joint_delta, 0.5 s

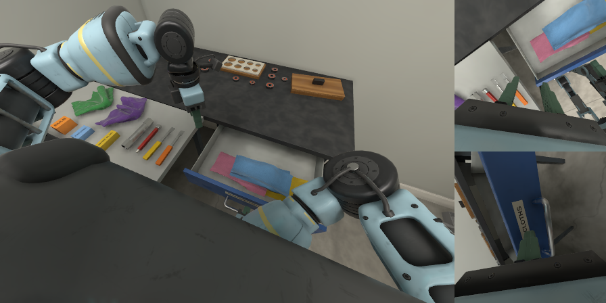R joints 105 -13 -134 121 -152 110 58, 316 9 723, 78 -1 -63, -63 -1 -78, 0. L joints 112 53 -75 115 90 -100 18, 465 246 924, 0 -1 -100, -70 -72 1, 46. Torso joints 369. Base. Head 23 57. Camera 192 27 1256, 50 21 -84, 39 -92 0

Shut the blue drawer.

R497503489487488488500500 L503503503495503495509500
